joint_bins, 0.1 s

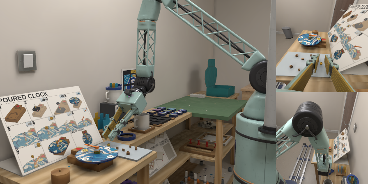R joints -9 47 131 102 53 3, 613 362 862, 7 80 -60, 100 -9 0, 25. Torso joints 89. Camera -109 1240 1212, 54 -83 -14, -84 -54 -1

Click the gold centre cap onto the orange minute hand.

128 129 128 129 128 127 36 128
